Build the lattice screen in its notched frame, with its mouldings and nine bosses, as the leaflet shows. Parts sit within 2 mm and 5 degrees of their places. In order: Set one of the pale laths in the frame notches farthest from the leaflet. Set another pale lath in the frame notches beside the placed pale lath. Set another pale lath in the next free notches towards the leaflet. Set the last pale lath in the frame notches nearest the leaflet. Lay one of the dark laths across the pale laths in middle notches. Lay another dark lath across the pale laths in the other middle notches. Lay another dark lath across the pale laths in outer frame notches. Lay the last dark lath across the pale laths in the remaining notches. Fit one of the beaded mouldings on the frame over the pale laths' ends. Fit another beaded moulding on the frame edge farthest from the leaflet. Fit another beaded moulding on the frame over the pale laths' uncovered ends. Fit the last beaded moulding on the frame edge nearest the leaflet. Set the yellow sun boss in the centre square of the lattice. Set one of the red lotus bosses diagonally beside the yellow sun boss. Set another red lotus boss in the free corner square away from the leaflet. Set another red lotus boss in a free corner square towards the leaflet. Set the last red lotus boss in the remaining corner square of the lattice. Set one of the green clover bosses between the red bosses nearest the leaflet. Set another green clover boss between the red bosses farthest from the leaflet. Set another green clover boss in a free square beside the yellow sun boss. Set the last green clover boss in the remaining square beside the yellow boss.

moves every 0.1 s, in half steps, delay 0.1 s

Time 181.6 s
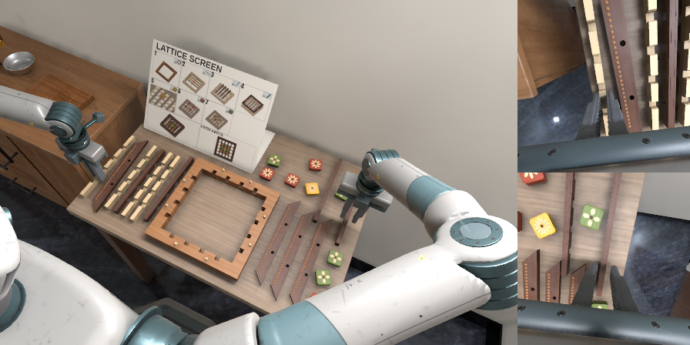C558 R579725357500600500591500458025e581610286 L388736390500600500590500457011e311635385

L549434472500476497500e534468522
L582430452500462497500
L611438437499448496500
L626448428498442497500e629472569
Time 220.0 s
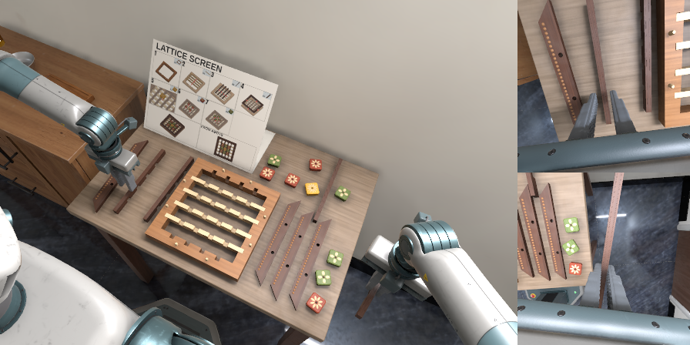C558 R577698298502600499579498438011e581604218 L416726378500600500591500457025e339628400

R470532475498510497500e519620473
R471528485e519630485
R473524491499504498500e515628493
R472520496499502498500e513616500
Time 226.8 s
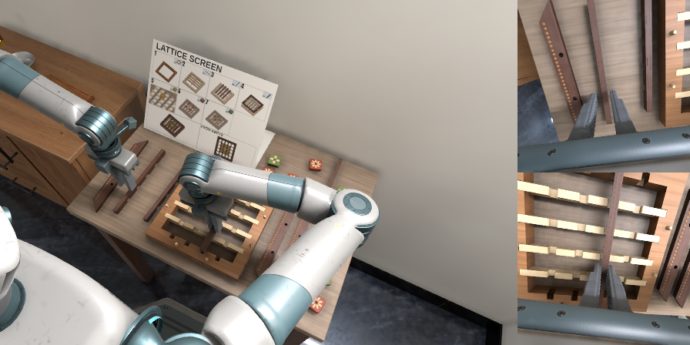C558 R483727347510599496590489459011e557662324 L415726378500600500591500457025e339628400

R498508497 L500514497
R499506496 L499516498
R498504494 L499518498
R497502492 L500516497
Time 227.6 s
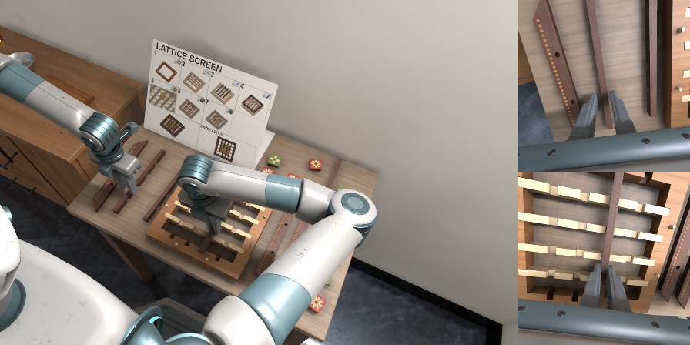C558 R482729346510599495590489459011e556663325 L415731378500600500590500457025e340631400

R493504500 L500516497
R496504501502500506500 L500514497
R502510499504500512500 L500512500
R506514498508500517500 L500510500
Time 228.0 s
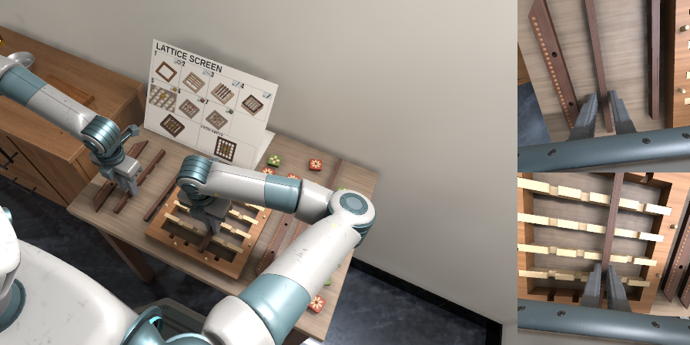C558 R481730347509599496590490458011e556664325 L415734378500600500591500457025e341633400

R508520497508500517500 L500508497
R506522495507500512500 L500506497
R504518495 L500506497
R502512496 L500506497
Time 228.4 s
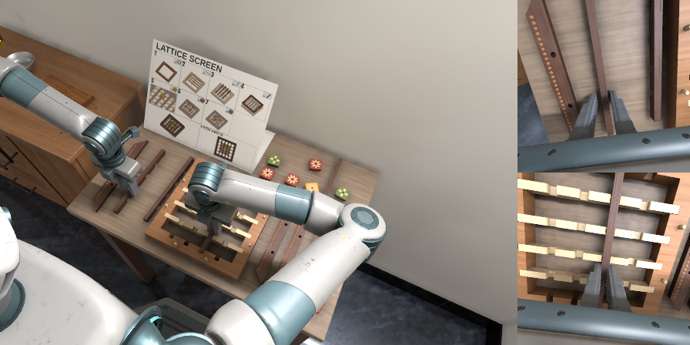C558 R482733347500600500591500458011e561667319 L415735378500600500591500458025e341634400

R503504498500500500500
hold
hold
R502500496500500500514 L502498499500500500475
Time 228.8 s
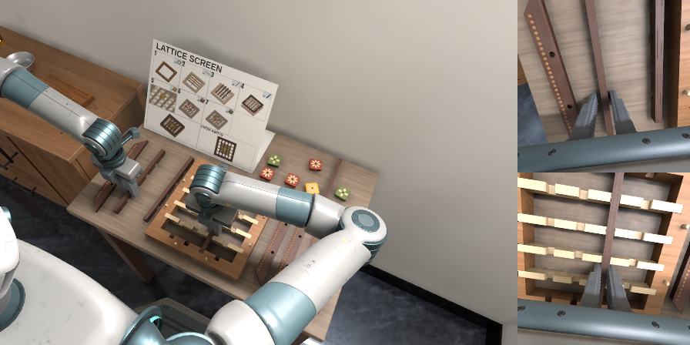C558 R482734346500600500591500458011e562668317 L415736378500600500591500458025e341635400

hold
hold
hold
hold
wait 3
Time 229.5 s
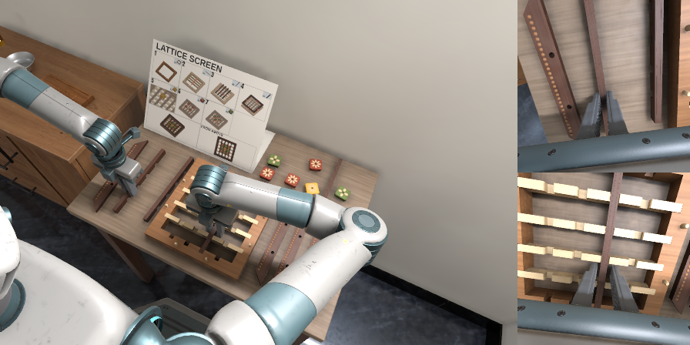C558 R482734346500600500591500458025e562668317 L415736378500600500591500457011e341635401

L502498496
hold
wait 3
R499476498 L502478496
R506454501 L510456493e508468501
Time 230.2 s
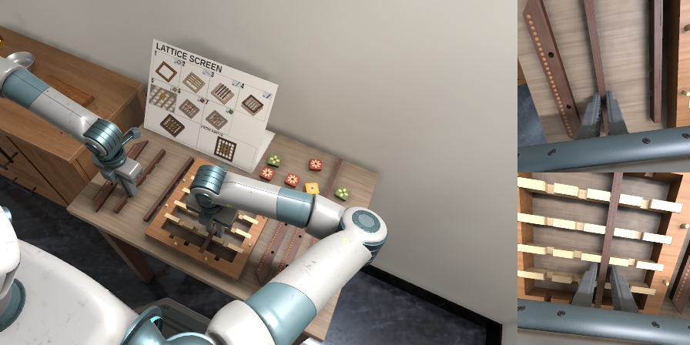C558 R482734346500600500591500458025e562668317 L416736378500600500591500458011e341635401

R530436510 L535434483501500502500
R563432520500500500494 L562428470501500504500
R596444530 L591434455502500506500
R619460537 L608448447502500506500e650462524
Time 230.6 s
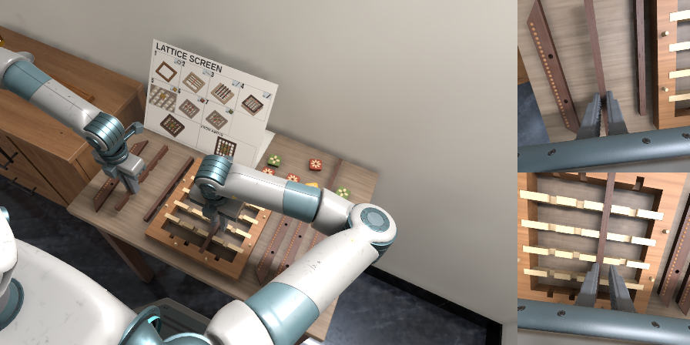C558 R487725348500600500591500458019e564662316 L421727375499600501591501458011e346630402

R630474541 L619462441502500506500
R634482543 L620474440502500506500
R634488543 L622482439502500506500
R634492543 L623490440504500505500e673496488
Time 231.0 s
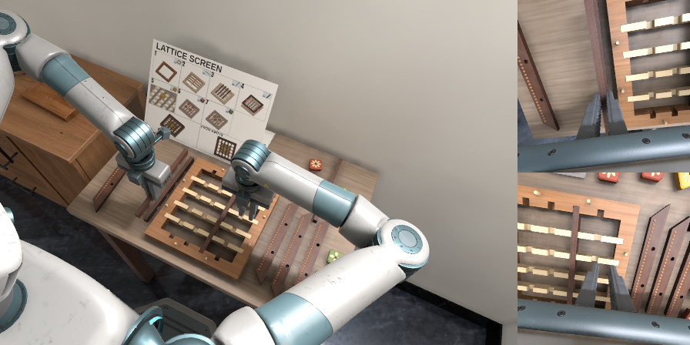C558 R507721355499600500591501458019e574656305 L439721367495600502590505458011e370624405

R634494543 L623500440504500505500e668502479
R635496545 L620508440504500505500
R635498545 L613518443504500505500
R635500545 L598524450
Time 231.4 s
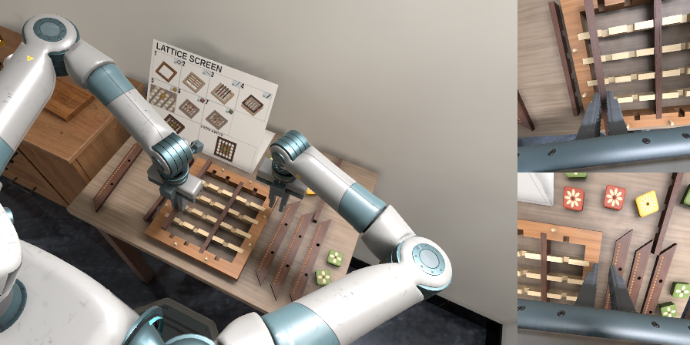C558 R528720362499600500591501458019e580653295 L459721358491600504590510458011e397624403

R633504544 L569532465501500502500
R630508544 L541534478
R622514540 L517526489
R609518537
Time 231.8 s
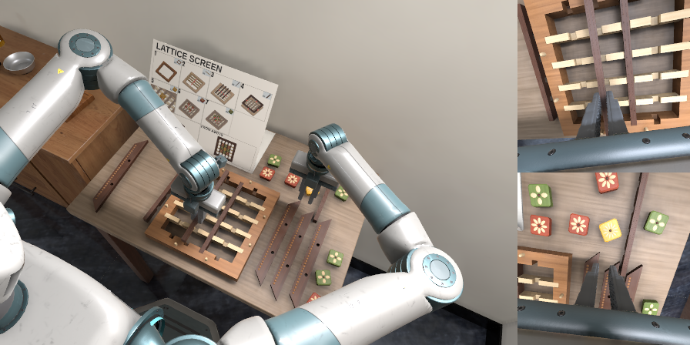C558 R550721369499600500591501458019e582652291 L470726352489599504590511458011e414628398

R585524528
R557524519500500497500 L499500498
R530518510
hold
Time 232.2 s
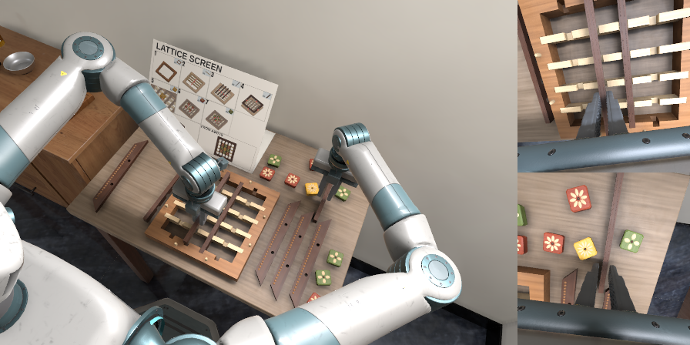C558 R563725374499600500591501458019e582653291 L471727352490599504590511458011e415630398

R503502500
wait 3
R497498500
R494496502 L496498501
hold
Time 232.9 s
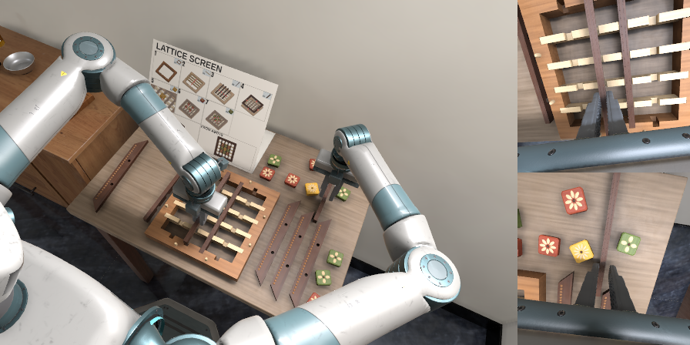C558 R564726374500600500591500458019e582653291 L471727352490599504590511458011e415630398

hold
hold
hold
R498504497 L498502497503500500500
R499510498500502500500 L498506497
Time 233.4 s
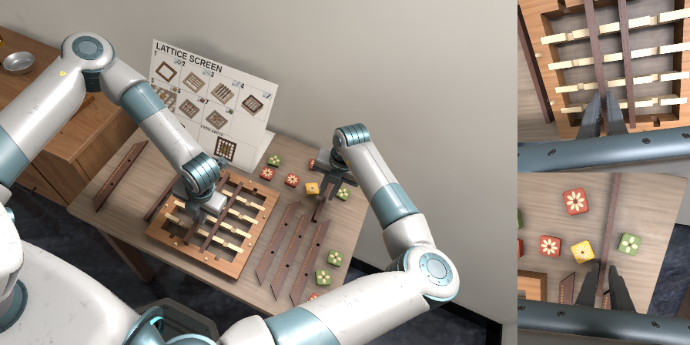C558 R564726375500600500591500458019e582653291 L471727352490599504590511458011e415630398

R499514498 L498508497
R499516498 L496508495
R497516500 L496504495
R496516498 L497502492
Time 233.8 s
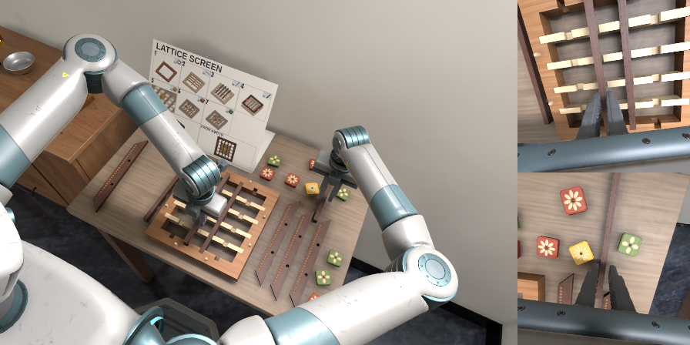C558 R564728374500600500590500457019e581654291 L471729352490599506590512458011e416631398

R497514500 L500500493
R497514500 L502500493
R497514500 L505500494
R499514498 L506500495
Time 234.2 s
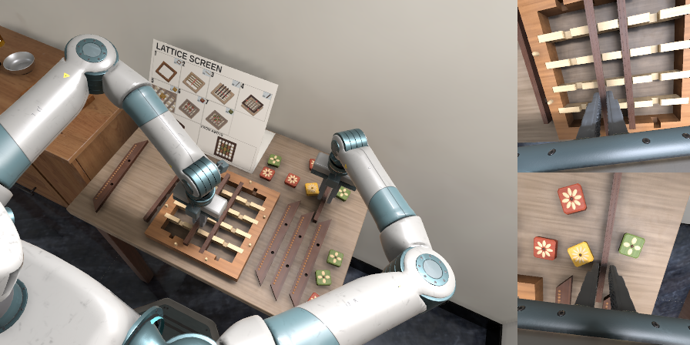C558 R564731375500600500590500457019e581656291 L471729351489599506590512458011e416631397

R498514497 L505502496499500498500
R499512498 L502506499496500495500
R499512498 L498510501494500489500
R497510500 L494516505492500483500
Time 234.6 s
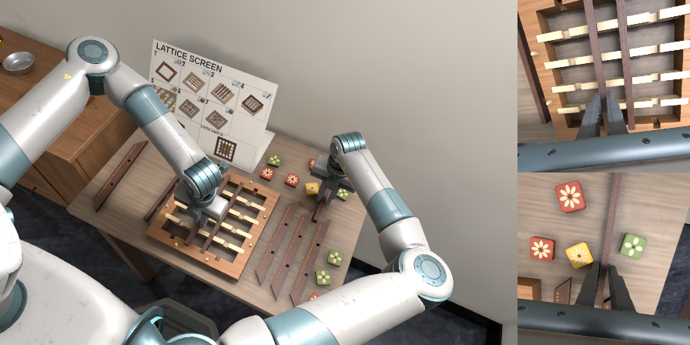C558 R564733374500600500590500457019e581657291 L471729351490599505590511458011e417631397

R497508500 L492520503492500483500
R497506500 L491522502495500486500
R497504500 L493518500497500492500
R499504498
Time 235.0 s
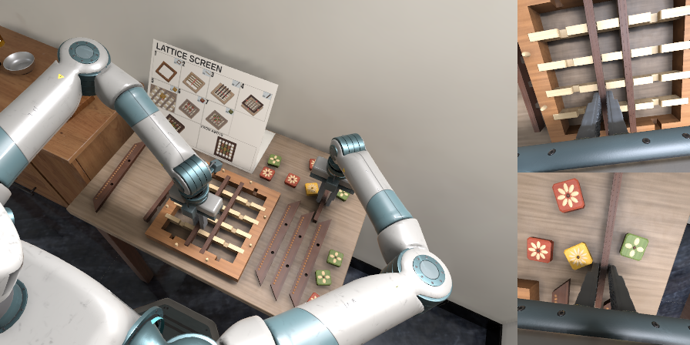C558 R564735374500600500590500457019e581658291 L471733351499600501591501458011e410635400

hold
hold
R497498500500500500481 L496500501500500500514
Le500494500
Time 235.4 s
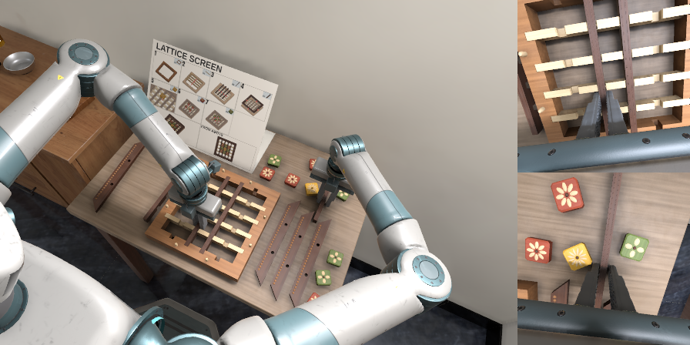C558 R564736374500600500590500457019e581658291 L471734351500600500591500458011e409636400

Re498498507
hold
hold
R498498497 L499498498
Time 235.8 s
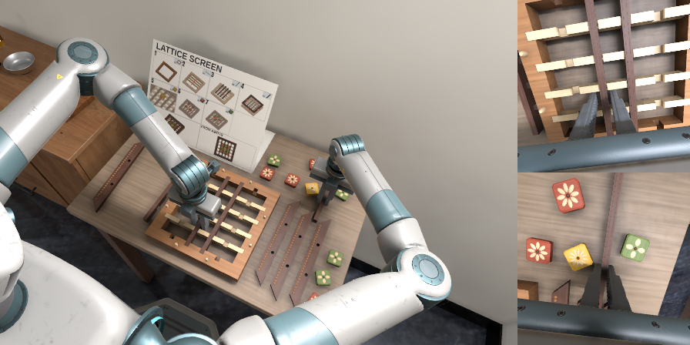C558 R564736375500600500590500457011e581658292 L471734352500600500591500458025e409635400

hold
hold
hold
R495476496 L497478500
R487454493 L493458500
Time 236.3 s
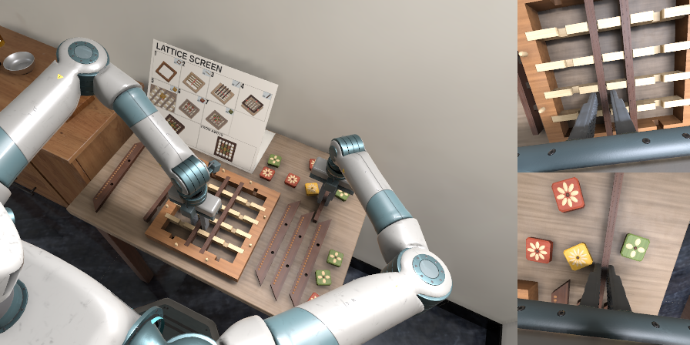C558 R564736374500600500590500457011e581657292 L471734352500600500591501458025e409635400

R457432480500500497500 L473436514
R425428465499500496500 L446430529500500500497
R395436452498500494500 L420440547500502500500
R377448446496498495500 L401456559
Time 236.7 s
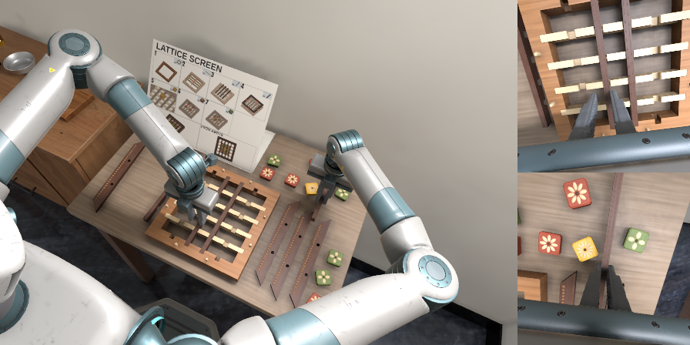C558 R560728372501600500590499457011e582654290 L468726353500600501591501458022e405630401

R371462441495498496500 L390476567
R367474439495498496500 L388492568500502500500e360488515
R366482437 L395506563e366498510
R364488435496500495500 L409516555500502500500e388504503
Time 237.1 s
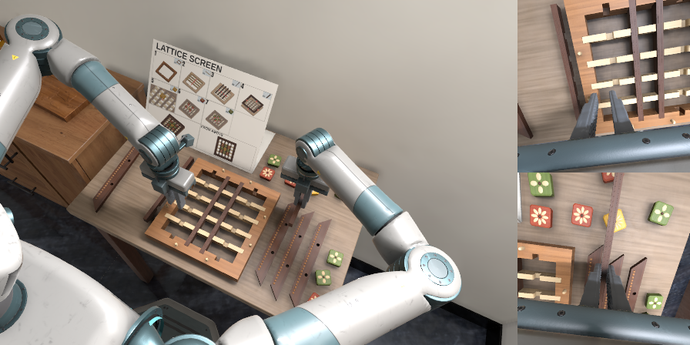C558 R541721364504600499590496458011e582652292 L452721363500600500590500457022e384626405

R364492435 L429524539498502501500
R364498435496500495500 L452526527
R366504437495500496500 L473520514
R368510437495500496500e450520579 L489512506
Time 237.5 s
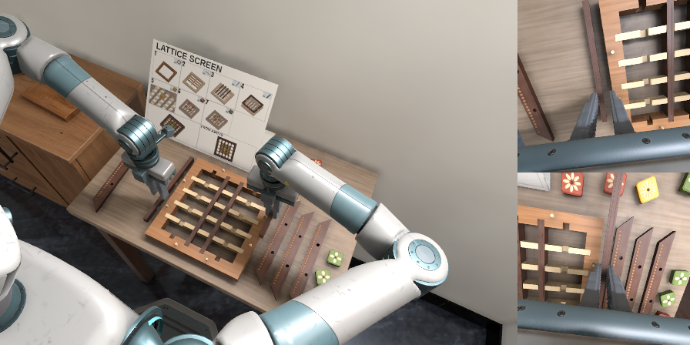C558 R520720354507600498590493458011e578654298 L440724371500600500590500456022e368627405

R376518441
R388524447498500497500
R415532459 L499498498
R444534473
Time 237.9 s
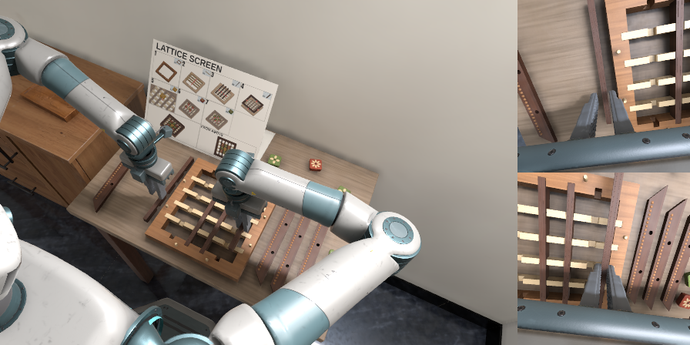C558 R500723345509600495590490458011e570657310 L439726372500600499590500456022e367628405

R472526484
R490514493
hold
hold
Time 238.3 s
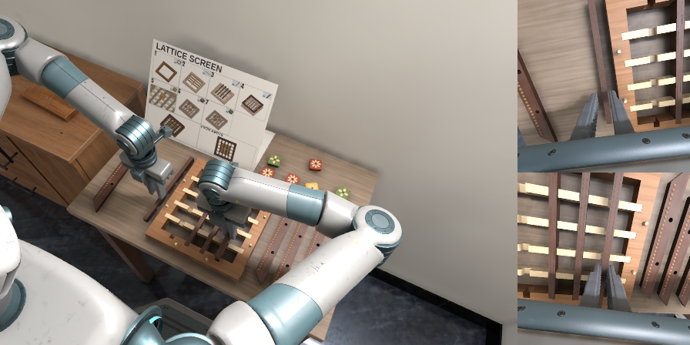C558 R493727342509599495590489458011e566661315 L439726372500600500590500456022e367628405

hold
hold
hold
L500498497
R500500497
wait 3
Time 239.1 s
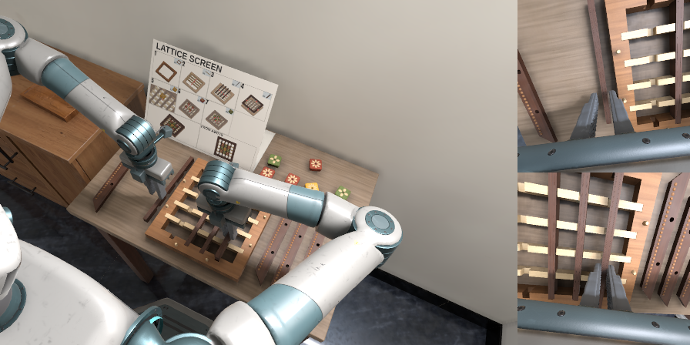C558 R493728341509599495590490458011e566662314 L439726371500600500590500456022e367628405

R500502500 L500504497
R500504500500500497500 L500510497
R500506497 L500516497
R498506494 L499518498
L499518498
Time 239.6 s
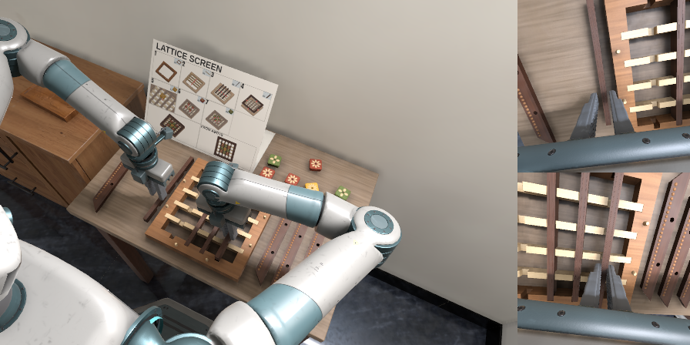C558 R493728341510599495590489458011e566662315 L439727371500600500590500456022e368629405

R495502494 L499516498
R492500496 L499516498
R492500499 L500516500
R491500502 L499516498
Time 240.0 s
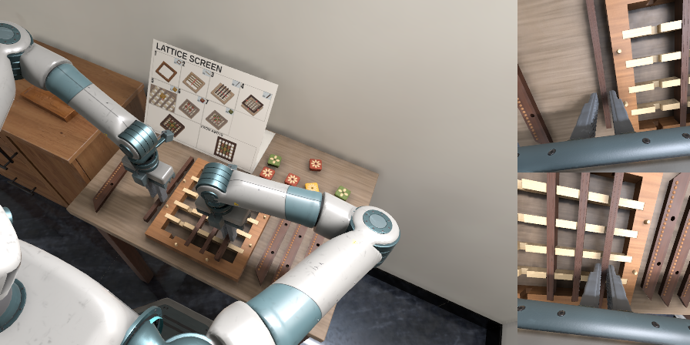C558 R493729341511599495590488458011e565663315 L439730371500600500590500456022e368631406

R491502502 L499516498
R494502502500500503500 L500514497
R496504501502500506500 L500514497
R501510502506500511500 L499512498
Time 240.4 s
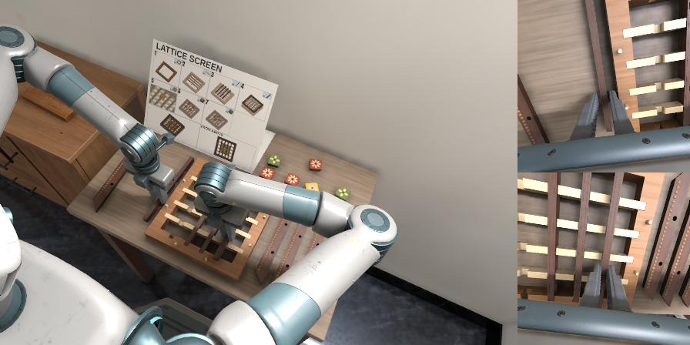C558 R492729341510599494590488458011e564663316 L439733371500600500590500456022e368633406

R506516498509500515500 L499510498
R506520498508500517500 L499508498
R505522496505500514500 L500506497
R503518498503500508500 L500506497
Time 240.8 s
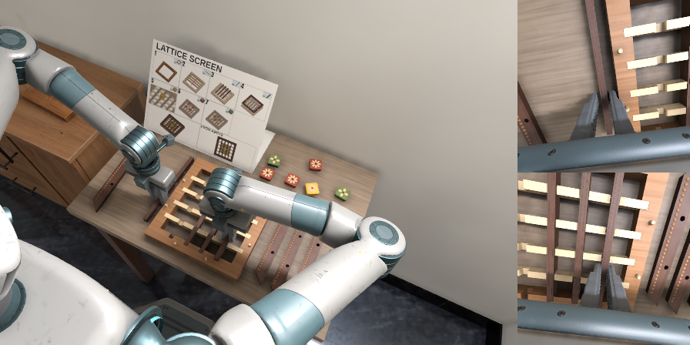C558 R493732341502600498591497458011e568665310 L439735371500600500590500456022e369635406

L499506498
R500504497
L499502498
hold
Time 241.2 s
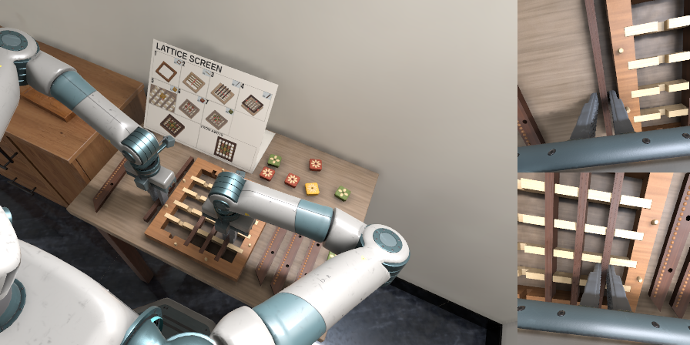C558 R493734341500600500591500458011e570667307 L439736371500600500590500456022e369635406

R500500497500500500514 L500500497502500499478
hold
L499498498
hold
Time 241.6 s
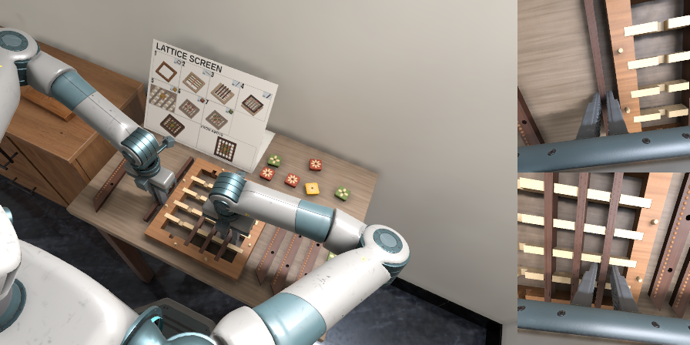C558 R493734341500600499591500458025e570667307 L439736371500600500590500456011e369636406

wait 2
R502472499 L499472498
R509448498 L502444496
R538428501 L519410485502500503500e528434496
R577428501500500500518 L538396471502500506500e561422494
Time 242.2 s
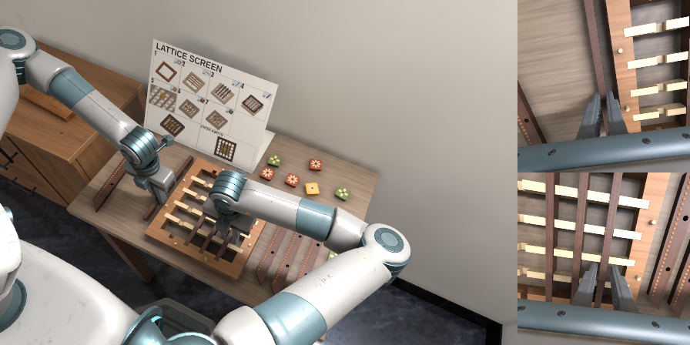C558 R493731341500600500591500458025e570665307 L439733371500600500590500456011e368634406

R615444505 L571410451504498512500e615426492
R638466505 L594442432505498514500
R638490505500502500500 L601490427507496515500
R628508505 L593526434507496512500
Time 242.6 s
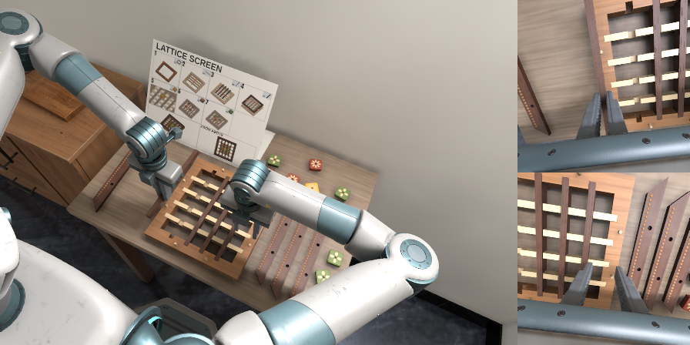C558 R507722342500600500591500458043e579657296 L447719366496600502590505457011e382623405

R596522504 L563548454
R565528503500500497500 L533552474
R534522502 L508538491500500500500
L498522497
